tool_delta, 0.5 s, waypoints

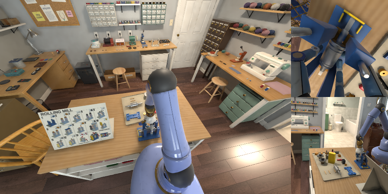R 36 733 373, 2 99 -16, -18 16 97, 41, tips 0 -56 146, 12 7 146, -14 8 147. Base. Camera 784, 0 72 70, 100 0 0

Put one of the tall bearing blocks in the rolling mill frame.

R497518434497501502501t500500500i502501500m500500500 B500500500
